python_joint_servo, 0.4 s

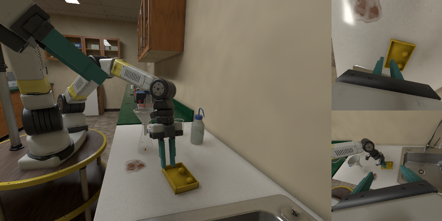R joints 70 0 -5 90 46 90 -102, 361 -519 377, 70 29 -65, 39 -92 0, 92. L joints -52 58 -12 57 14 60 138, 559 -397 73, 4 -25 -97, 99 14 0, 23. Camera 435 -860 385, 22 94 -24, 97 -22 3
right.servo_j([1.228, -0.002, -0.093, 1.579, 0.809, 1.573, -1.787])
right.gripper.move(0.092)
left.servo_j([-0.914, 1.019, -0.206, 0.996, 0.246, 1.053, 2.412])
left.gripper.move(0.023)

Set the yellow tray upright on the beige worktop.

left.servo_j([-0.913, 1.024, -0.204, 1.008, 0.247, 1.033, 2.406])
left.gripper.move(0.024)
